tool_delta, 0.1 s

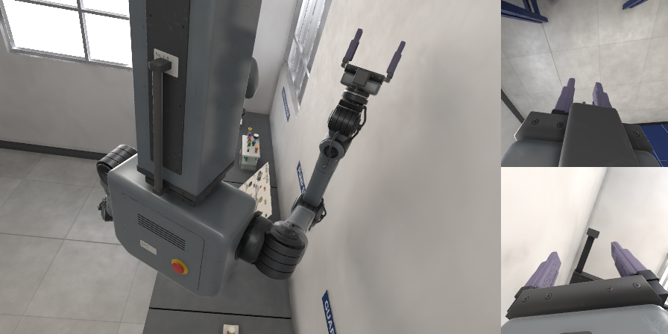R 352 191 798, 18 -92 34, -87 2 49, 94. L -410 1221 1151, 0 100 0, -30 0 -95, 36. Base. Camera 1398, 11 62 78, 99 -17 0

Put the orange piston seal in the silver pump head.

R500500500500500500500 L499500500500500500500 B502519429
